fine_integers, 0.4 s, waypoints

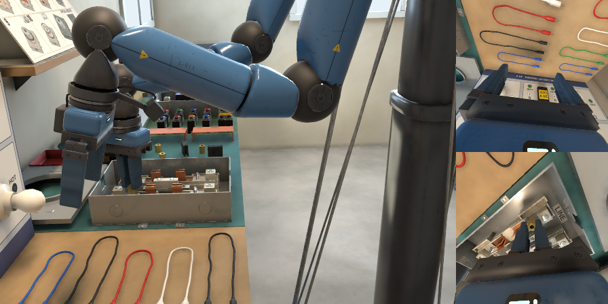R 521 9 75, 0 0 -100, 90 -45 0, 16. L 526 305 202, 24 5 -97, -1 100 5, 94. Base. Camera 303 925 475, 0 -94 -35, -100 1 -3
52147,886,7477,26708,16540,-27,1610,52575,30541,20246,-14,28978,719,9400,0,0,0

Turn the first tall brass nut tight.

52068,933,7576,26897,16239,-29,3111,52578,30595,20277,-19,29000,663,9400,16,23,0
